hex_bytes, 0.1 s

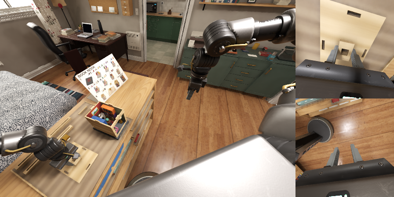R 226 398 386, 0 100 0, 38 0 93, 37. L -433 689 135, 0 100 0, -37 0 -93, 39. Base. Head -18 48. Camera 719, 0 74 67, 100 0 0

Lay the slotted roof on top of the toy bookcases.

800800800800800800AAE7FF8007CD800800800BB7800800800800800
